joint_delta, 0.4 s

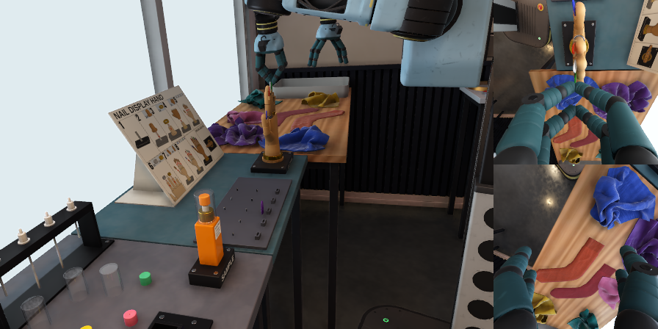R joints 94 74 -84 97 92 -99 -25, 462 -403 1117, 0 0 -100, 67 74 0, 112, tips 19 -66 131, 19 66 131, -19 66 131, -19 -66 131. L joints 102 12 -97 77 -74 80 77, 503 -29 1114, 1 -15 -99, 97 24 -3, 0, tips 18 5 130, 19 -7 131, -19 -5 130, -19 5 130. Torso joints 789. Base. Camera -27 976 1275, 51 -78 -36, -85 -52 -7

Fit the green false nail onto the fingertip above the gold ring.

R500500500499500500500500 L497495498496498498500500t500481489i500531480m500527481r500473481 B500500500
